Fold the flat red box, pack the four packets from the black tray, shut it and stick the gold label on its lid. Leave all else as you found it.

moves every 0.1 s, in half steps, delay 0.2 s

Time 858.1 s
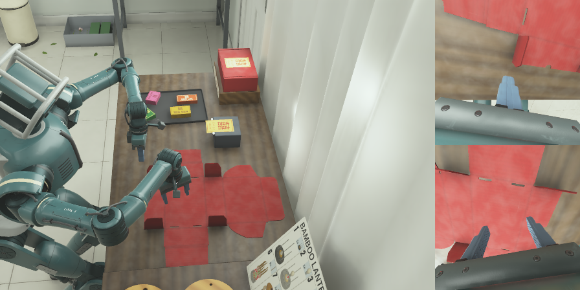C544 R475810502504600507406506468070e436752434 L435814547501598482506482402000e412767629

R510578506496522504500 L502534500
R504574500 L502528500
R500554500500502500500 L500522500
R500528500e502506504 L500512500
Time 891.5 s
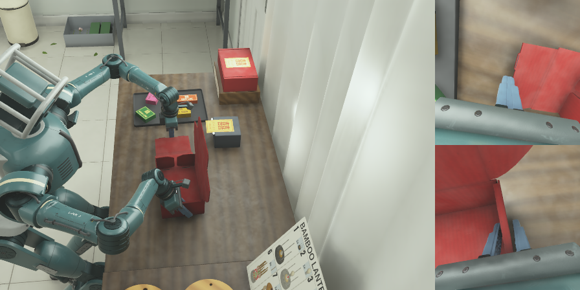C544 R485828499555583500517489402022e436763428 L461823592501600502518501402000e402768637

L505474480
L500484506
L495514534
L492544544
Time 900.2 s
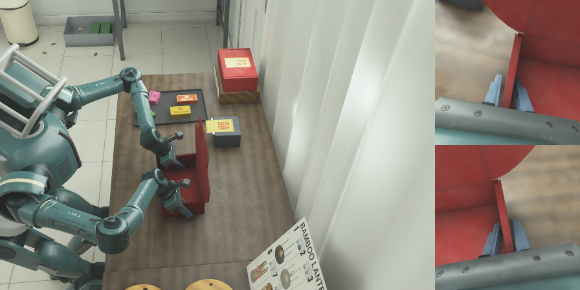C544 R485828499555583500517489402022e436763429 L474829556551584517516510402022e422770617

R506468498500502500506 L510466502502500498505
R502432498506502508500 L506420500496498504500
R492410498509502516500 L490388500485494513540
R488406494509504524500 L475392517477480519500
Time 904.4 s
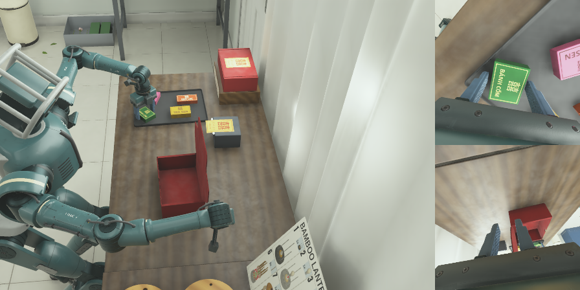C544 R504793466491585552401500483030e435758428 L429829633499600500572500570068e356768651

hold
L500500500500500500497
hold
L500500500500500500497
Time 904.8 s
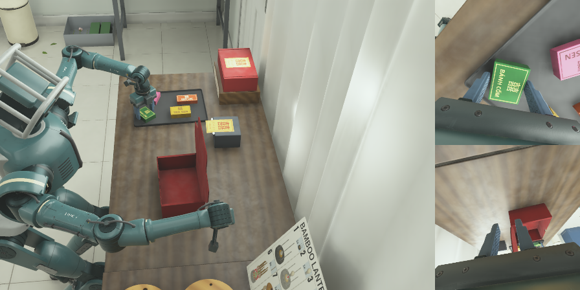C544 R504793466491585552401500483030e435758428 L429829633500600500572500570062e356768651

hold
L500500500500500500497
hold
L500494500500500500497
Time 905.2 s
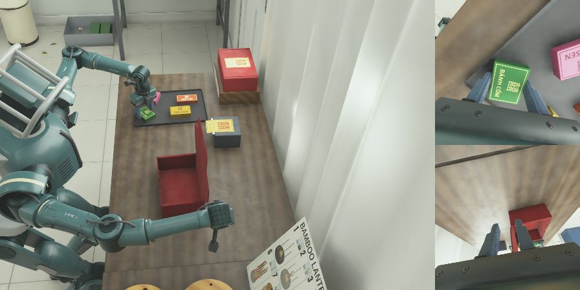C544 R504793466491585552401500483030e435758428 L429829633500600500572500570057e356768651

L502464500
L502428496
L507404482500502500500
L515404463500506500500
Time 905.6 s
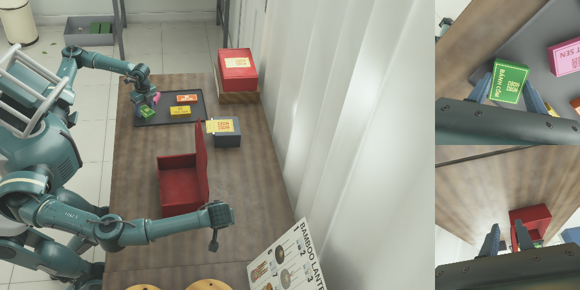C544 R504793466491585552401500483030e435758428 L429822632500600500572500570057e356767651

L527432431500510502500
Re498500500 L538466403500514502500e580488493
L542490390500516500500
L542496388500516500500
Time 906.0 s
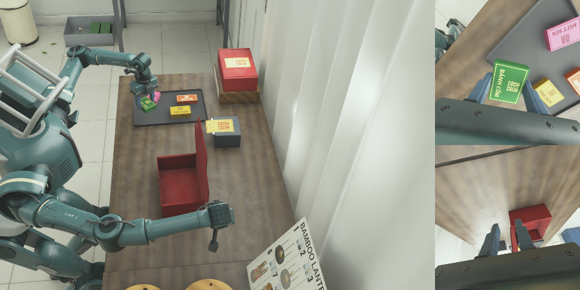C544 R504793466491585552401500484030e435758428 L434807619500600500577500564057e367766650

L542500388500516500500
L542500390500516500500
L542500388500518500500e600488454
L542502386500518500500e598488446
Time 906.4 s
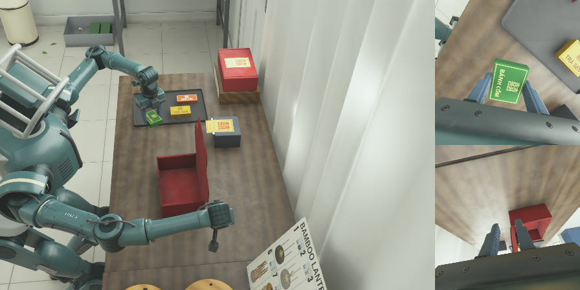C544 R504793466491585552401500483030e435758428 L443807595500600501584500555057e388764645

L544500390500516500500e594488436
L542500390498516500500e587492431
L542500388498516498500e583490421
L542500388500516498500
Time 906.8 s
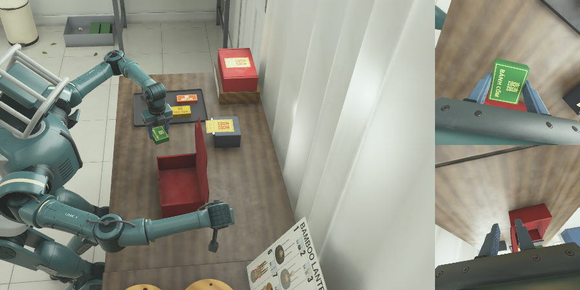C544 R504793466491585552401500483030e435759428 L453807570499600501590500544057e409761631

L542500390500516498500
L544500388498518500500
L544500388498518500500
L542500390500516498500
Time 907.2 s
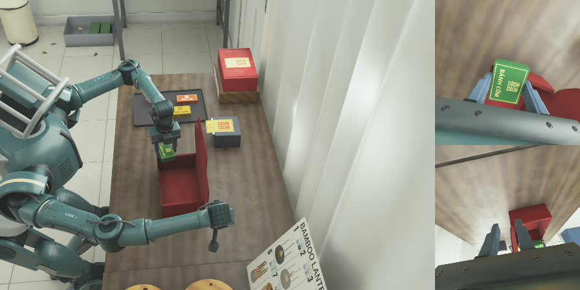C544 R504793466491585552401500483030e435758428 L463807543499600500595501531057e425760611

L542500392500516498500
L540500397500516498500
L535500409498514498500
L529498429498510498500
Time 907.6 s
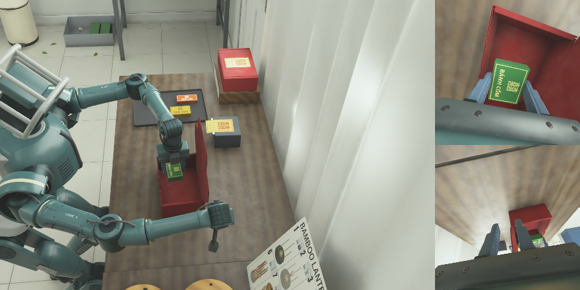C544 R504793466491585552401500483030e435758428 L470807523499600501598500521057e433759587

L517498463
L506500488500502500500
L502500502
hold
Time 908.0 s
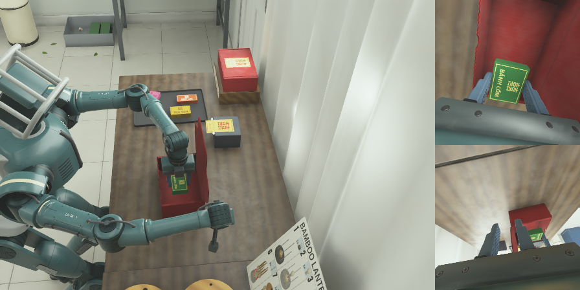C544 R504793466491585552401500483030e435758428 L474807513500600500599500516057e435759576

hold
hold
L500534500
L498568500
L498586502
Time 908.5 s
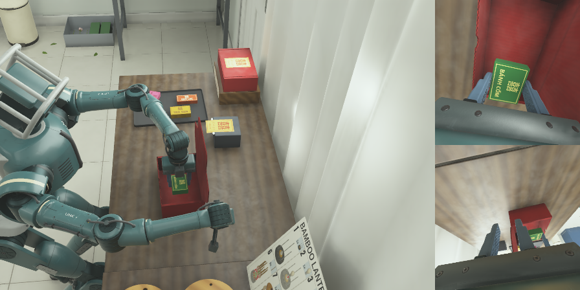C544 R504793466491585552401500483030e435758428 L474809513500600500599500516057e435761577

L500582502
L500568500
L500550500500500500514
L500526500
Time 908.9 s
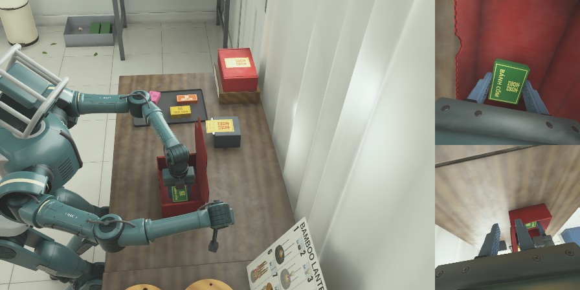C544 R504793466491585552401500483030e435759428 L474827513500600500599500516057e435769577

hold
hold
L500492500
L500462500
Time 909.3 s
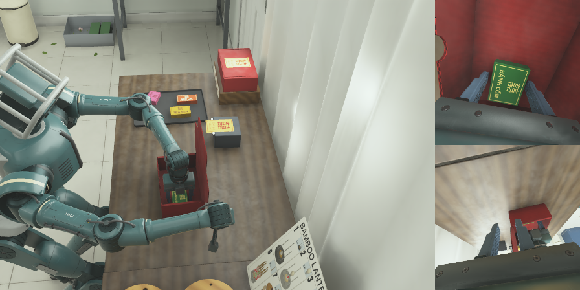C544 R504793466491585552401500483030e435758428 L474830513500600500599500516071e435771577

L500428502
L498404508500498500500
L495396522500494500500
L486424558500482500500
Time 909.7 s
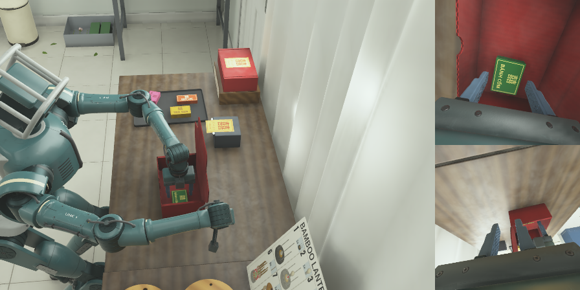C544 R504793466491585552401500483030e435759428 L474817514500600500599500516071e435764578

L479460591500472500500
L474484611500466500500
L472496617500464502500
L471500619500464502500
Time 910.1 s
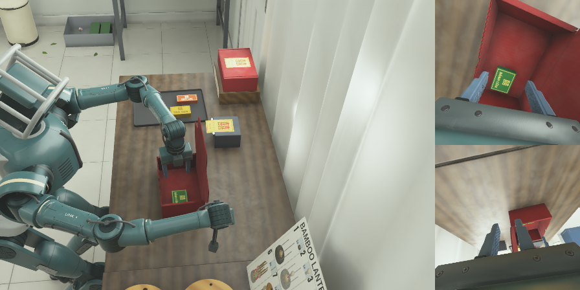C544 R504793466491585553401500483030e435759428 L470806531501600500594499534071e431759595

L474502615500466502500e450498600
L474502615502466502500
L472500615502466500500
L472500617500464500500
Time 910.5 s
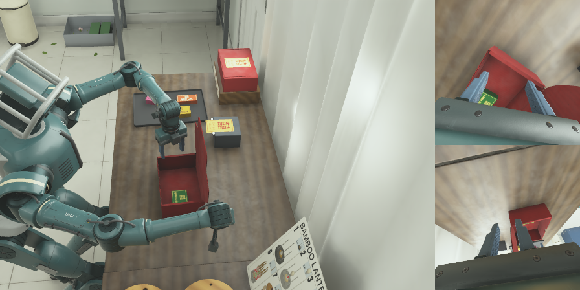C544 R504793466491585553401500483030e435758428 L464805556500600500582500557071e421759617

L474500617500464500500
L480502617500462502500
L488502618500460502500
L502502616502456500500
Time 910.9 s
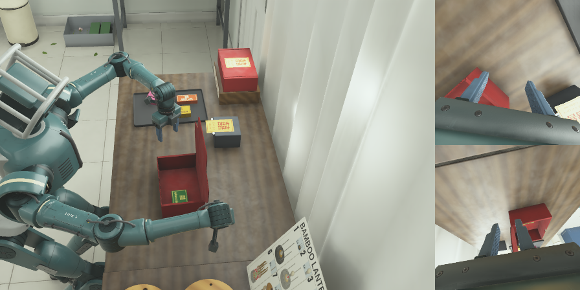C544 R504793466491585553401500483030e435758428 L459805581500600500564500577071e406761634

L516502617502452500500
L524504617500450500500
L526504617500450500500e473500515
L526504617502448500500e482496509
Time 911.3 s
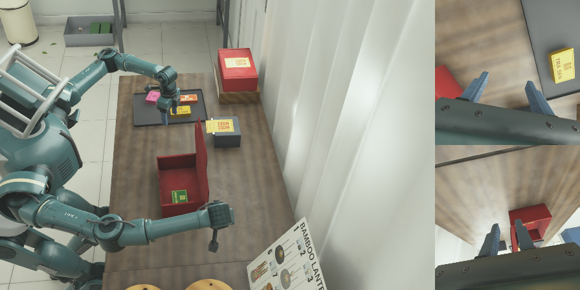C544 R504793466491585553401500483030e435758428 L461806606500600500533500594071e395763641

L526506613502450500500e492498504
L524518607502452500500
L523534593502460500500
L514552555502476500500
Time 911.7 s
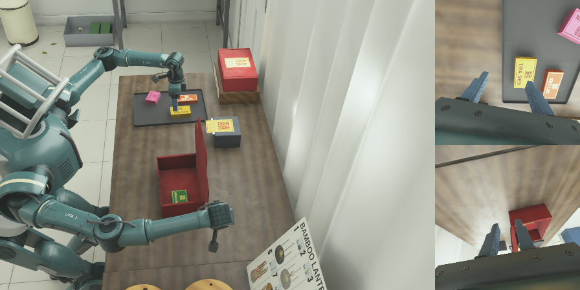C544 R504793466491585552401500483030e435759428 L466808631500600500496500600071e393763642

L505558518
L502538502
L500514500500500498500
hold
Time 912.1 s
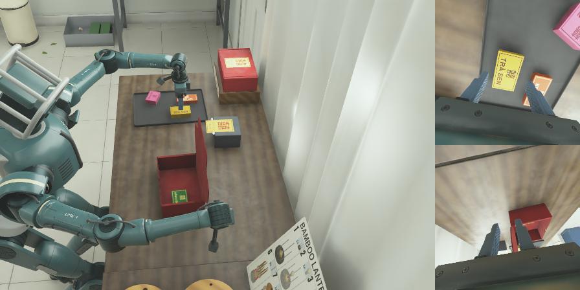C544 R504793466491585552401500483030e435759428 L468818638499600500485500599071e393766642

hold
L502524496
L502548494
L500556496
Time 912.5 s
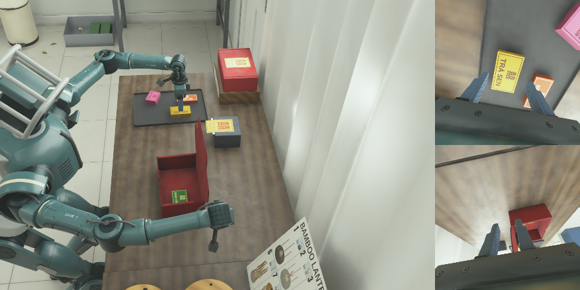C544 R504793466491585552401500483030e435759428 L468822638500600500485500599071e393767643

L500542498500500500497
L500524500
L500510500500500500497
L500500500500500500497
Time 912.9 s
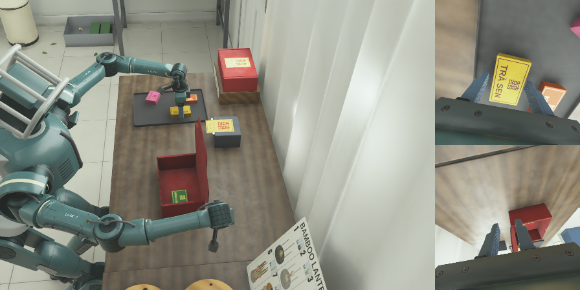C544 R504793466491585552401500483030e435759428 L468829637500600500485500599068e393770642

L500498500500500500497
L500498500500500500497
L500500500500500500497
L500500500500500500497
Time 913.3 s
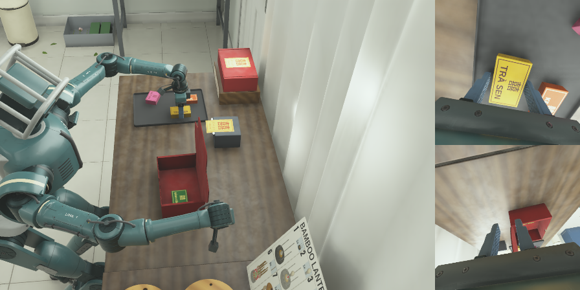C544 R504793466491585552401500483030e435759428 L468829637500600500485500599062e393770642

L500500500500500500497
L500500500500500500497
L500500500500500500497
L500500500500500500497
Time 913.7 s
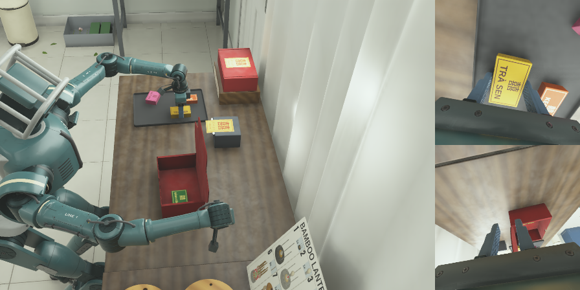C544 R504793466491585552401500483030e435759428 L468829637500600500485500599056e393770642

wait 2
L500494500
L500464500
L500428496
L497404482500508500500
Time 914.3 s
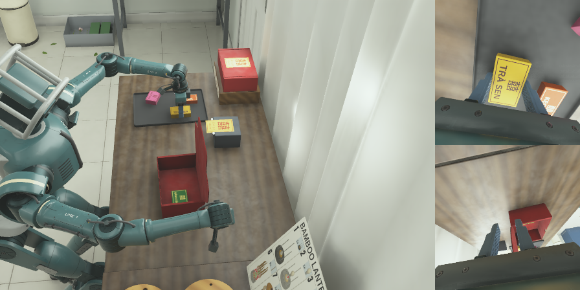C544 R504793466491585552401500483030e435759428 L468826637500600500485500599054e393769642

L491404462500518500500
L485434427500532500500e496472500
L478466399500544500500e502482498
L474488385500550502500
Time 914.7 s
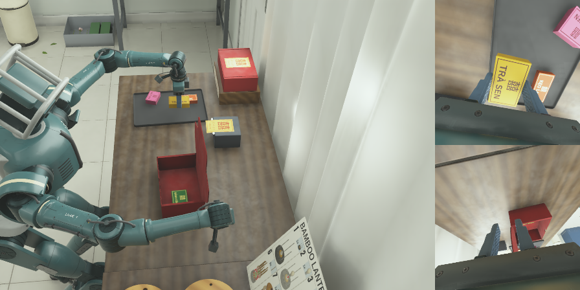C544 R504793466491585552401500483030e435759428 L466808629501600500498500600054e393763642

L474498383500552502500
L474500381498554502500
L476500381498554500500
L485502379498554500500
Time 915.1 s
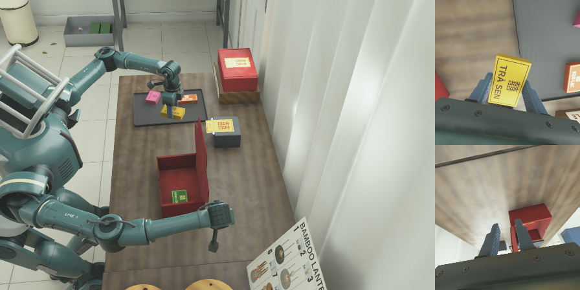C544 R504793466491585552401500483030e435759428 L461806604500600501536499593054e396762641

L497500380500554500500
L510500382500554502500e568490447
L520500385498552502500e570490437
L528500383498552500500e573490423
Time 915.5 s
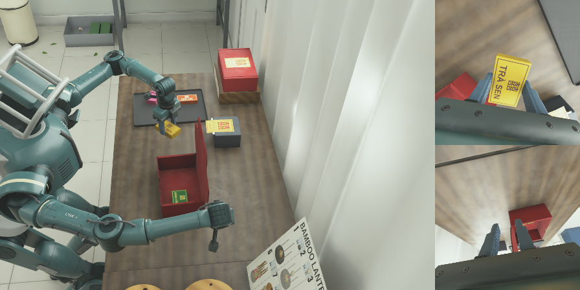C544 R504793466491585552401500483030e435758428 L460806578500600501570499571054e408761632

L530500385500552500500
L532498387500552500500
L530500395498548498500
L525500411498542498500
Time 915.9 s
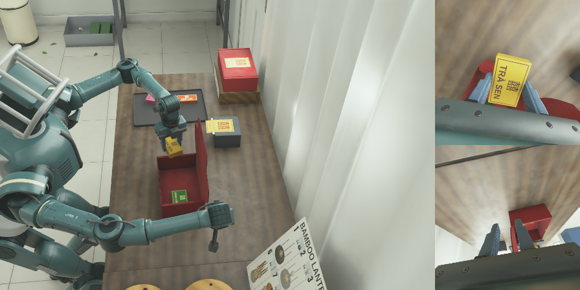C544 R504793466491585552401500483030e435759428 L466807553499600501592500539054e423760614

L519500431500534500500
L512500460500518500500
hold
hold
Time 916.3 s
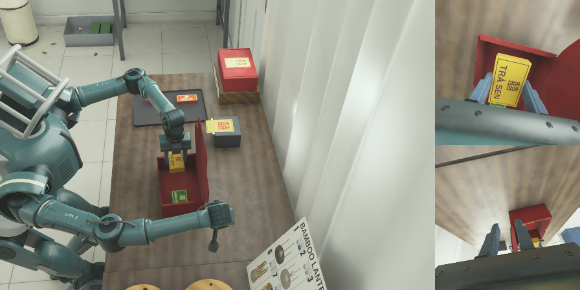C544 R504793466491585552401500483030e435759428 L470807538499600501599500516054e430760601

hold
hold
hold
L500532500
L500568500
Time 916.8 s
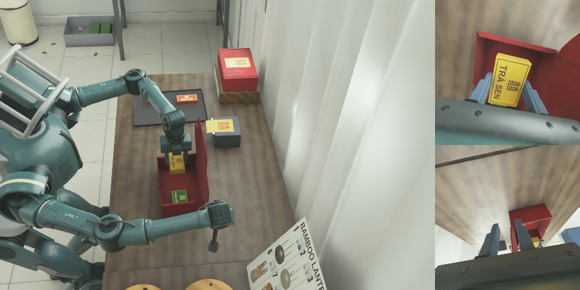C544 R504793466491585552401500483030e435759428 L470807538500600500599500516054e430760601

L498586502
L498584502
L500568500
L500548500500500500514
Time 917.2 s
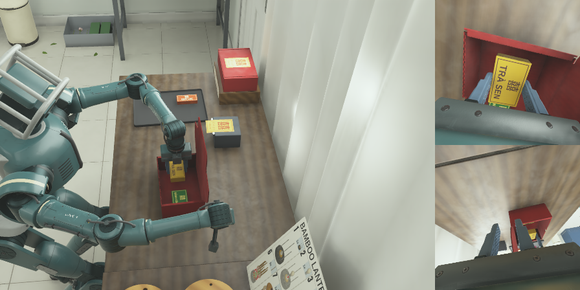C544 R504793466491585552401500483030e435759428 L470823538500600500599500516054e430768602

L500526500
hold
hold
L500492500
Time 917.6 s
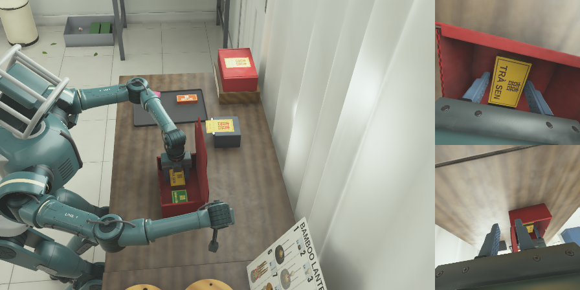C544 R504793466491585552401500483030e435759428 L470830538500600500599500516068e430771602

L500464498
L500430500
L498404506500498500500
L495396522500490500500
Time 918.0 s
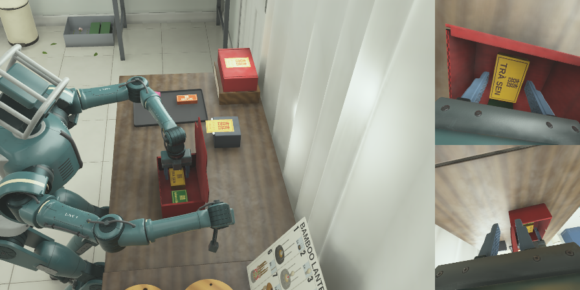C544 R504793466491585552401500483030e435759428 L470822538500600500599500516068e430768602

L486422556500474500500
L475456589500460500500e459476577
L470482609500452500500e447488590
L470496611500450500500e439498590
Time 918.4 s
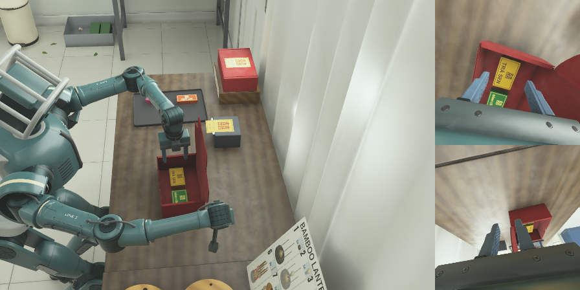C544 R504793466491585553401500483030e435759428 L467806550500600500594500533068e425760612

L470502613500448502500
L470502615500446502497
L476502613500448500500
L484500613502452500500
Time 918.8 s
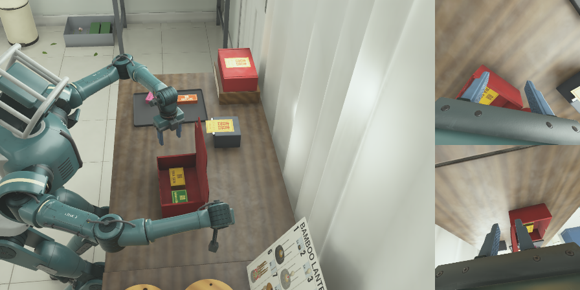C544 R504793466491585553401500483030e435758428 L461805574500600500575500566068e410760630

L500500616502458502497
L514502617500462502500
L524504615500464500500
L526502613502466500500
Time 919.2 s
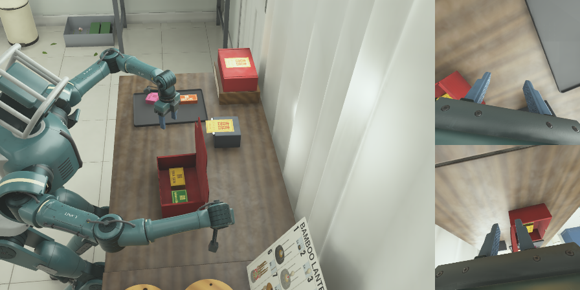C544 R504793466491585553401500483030e435758428 L460805599500600500549500587062e398762640

L528502615502466500500
L528504615500466500500e488498506
L528504615502464498500e500492500
L530500613502464498500
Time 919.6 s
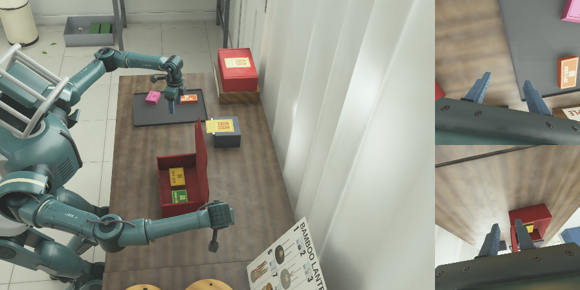C544 R504793466491585552401500483030e435758428 L466806623499600499525501597062e394763642

L530500613502466498500
L530504613502466500500
L528518605502468500500
L525534589502474498500
